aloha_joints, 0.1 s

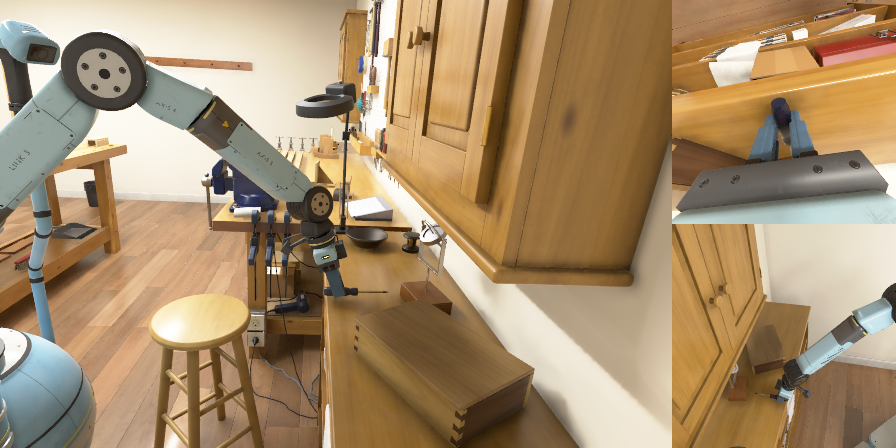R joints -53 38 14 93 -27 33 38, 535 676 34, 24 24 -94, -71 71 0, 21. Camera 1090 24 474, -63 72 -31, 74 67 5
[-0.930, 0.670, 0.239, 1.626, -0.471, 0.574, 0.669, 0.22]

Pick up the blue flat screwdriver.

[-0.916, 0.608, 0.260, 1.643, -0.445, 0.620, 0.649, 0.00]
